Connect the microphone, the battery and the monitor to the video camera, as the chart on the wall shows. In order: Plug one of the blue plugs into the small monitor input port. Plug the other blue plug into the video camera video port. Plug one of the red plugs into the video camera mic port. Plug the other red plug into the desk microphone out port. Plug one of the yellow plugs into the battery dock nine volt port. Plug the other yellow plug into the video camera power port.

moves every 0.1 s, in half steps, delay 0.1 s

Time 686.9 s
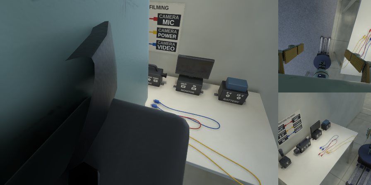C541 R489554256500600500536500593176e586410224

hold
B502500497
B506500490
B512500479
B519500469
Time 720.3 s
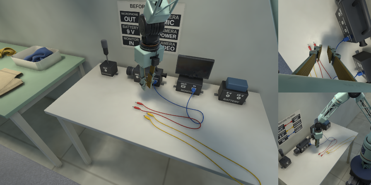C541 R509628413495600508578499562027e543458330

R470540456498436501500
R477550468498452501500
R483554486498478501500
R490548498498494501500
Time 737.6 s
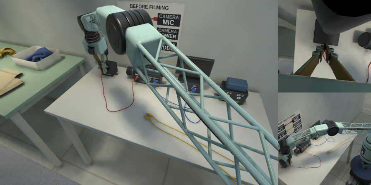C541 R434638476505599513593500463011e494537367

R502500500500500500510
hold
hold
hold
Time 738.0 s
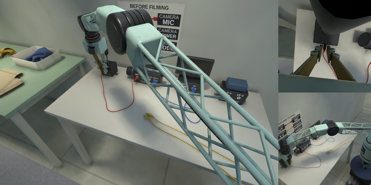C541 R434638476505599513593500464021e494537367

R499496498
R495470486
R496442474
R510438457500496500500
R527454447500490500500
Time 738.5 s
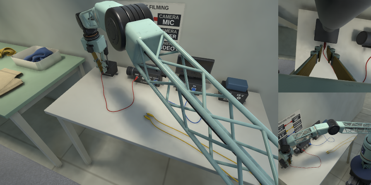C541 R433633473505599513593500464021e494531365

R537464439498486500500
R549472436498480500500
R560488432496472499500
R571496427496466499500
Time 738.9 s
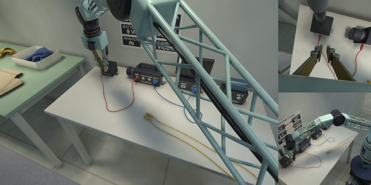C541 R440625461503599514596501474021e500506355

R580500419494460499500
R588500410494456499500
R592502409494456499500
R590502409492456498500
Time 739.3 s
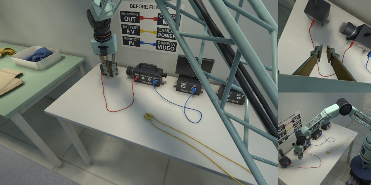C541 R457625443499599515600501503021e512483344

R590502411493456496500
R590502411493456496500
R590502409493456496500
R590506411493458496500
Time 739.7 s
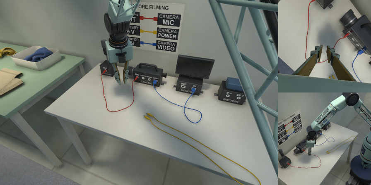C541 R476626423495599513594500535021e525467333

R590504411493456494500
R590504411493456494500
R590504411493456496500
R587508412493458496500
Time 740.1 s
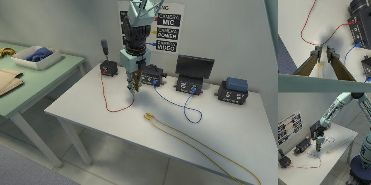C541 R495627403493599510577499564021e537455323

R585514414493460494500
R574528423495466495500
R553548445495478497500
R529562466495490497500
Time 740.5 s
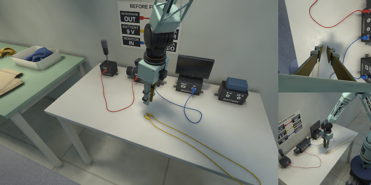C541 R513630384491599507555499583021e546449316

R509560488
R498546500
R495530503
R497516503
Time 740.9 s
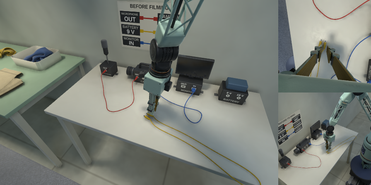C541 R516641380492600505551500586021e544453324

R500506502
hold
hold
hold
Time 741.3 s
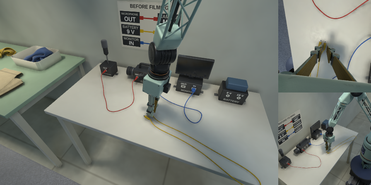C541 R516644381492600504551500586021e543455326

R500512502
R501522506
R501524506
R500516502
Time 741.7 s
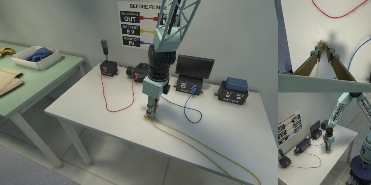C541 R516647381493600504551500586021e542457328

R497510495
R496506493
R497504495
R500508502
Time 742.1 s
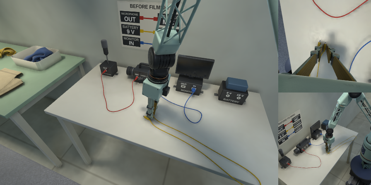C541 R515649380492600505551500586021e541458329

hold
R501500502
hold
hold
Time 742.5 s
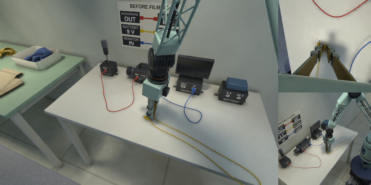C541 R515649381492600504551500586021e541459330

hold
R500500500500500500479
hold
R500502500
hold
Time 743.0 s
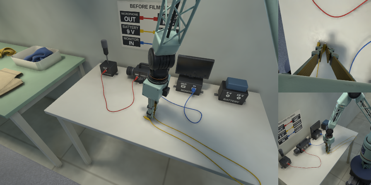C541 R515649381492600504551500586012e541459330

hold
hold
R506470499
R515438499500504500500
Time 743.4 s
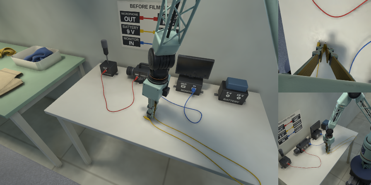C541 R515649381493600504551500586011e541459330

R537414501500514500500
R560418506498526500500
R591438506498538500500
R613464509499546498500
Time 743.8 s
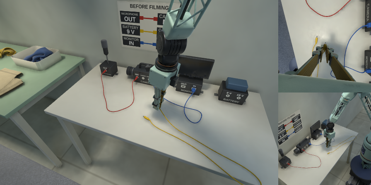C541 R525632382492600506563500578011e550449319

R623486511499550498500
R625494510499550496500
R625498510499550496500
R624498507499552494500
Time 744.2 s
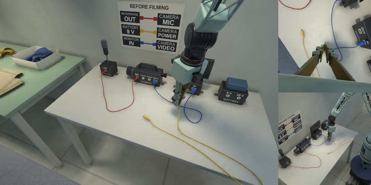C541 R551629383493599508586502551011e565445315

R626500508499552494500
R626500508499552494500
R625498510499550494500
R625498510499550494500
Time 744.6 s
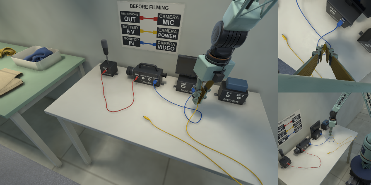C541 R577628385496600509599503515011e578444314

R626500508498552493500
R625500510498552493500
R622506515499546494500
R615514520499538494500
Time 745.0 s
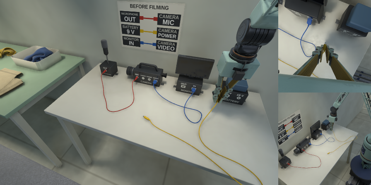C541 R603628386499600508598502478011e591444315

R594526529499526494500
R570534534
R543540535501504494500
R523538532
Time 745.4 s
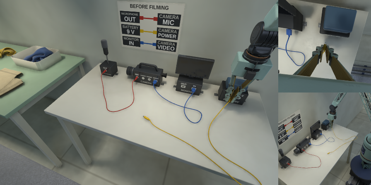C541 R621633392501600507593501464011e602450322

R509528523
R505518514
R502506507
hold
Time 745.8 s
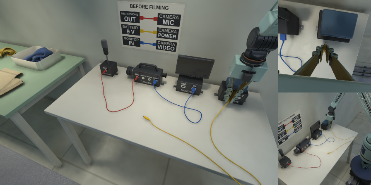C541 R623638396503600508593500463011e604454328

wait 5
R501500502
R502500507
R504502509
R503502511498500500500
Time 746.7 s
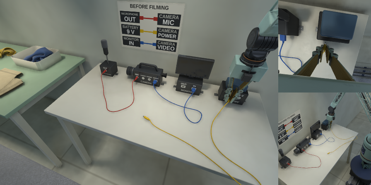C541 R624638397503600508593500463011e604455329

R502500509
R502500509500500500500
R504500509
R505502512
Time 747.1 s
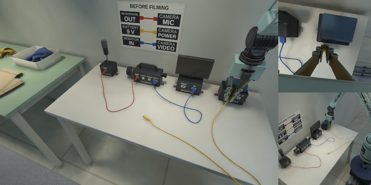C541 R624638399503600507593500463011e604456330

R505500514
R506500516
R506500516
hold
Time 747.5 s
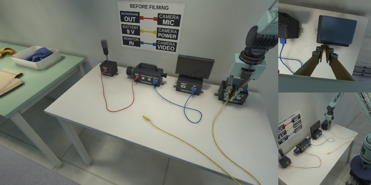C541 R625638400503600506593500463011e605456331

hold
hold
R501500502
R499500498
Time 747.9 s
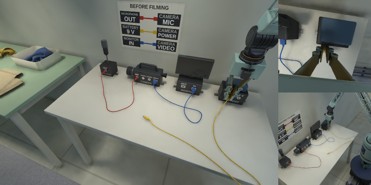C541 R625639401503600507593500463011e605456331

hold
hold
hold
R500500498500500502516
